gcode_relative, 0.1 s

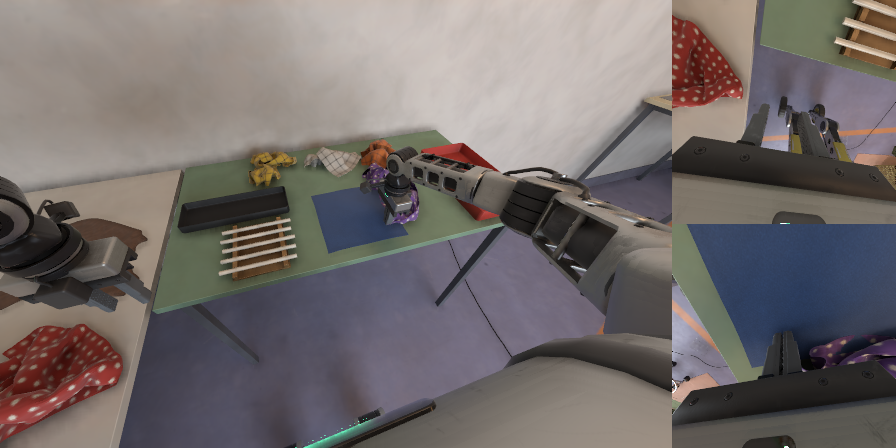R 530 -320 816, 0 0 -100, 100 -2 0, 2. L 366 259 982, 1 0 -100, -1 -100 0, 40. Base. Head -17 49. Camera 115 -23 1346, 63 -19 -75, -29 -96 0

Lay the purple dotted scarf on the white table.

T1 G91 G1 X0.9 Y-0.4 Z4.9 A0.0 B0.0 C-0.5 S4.3
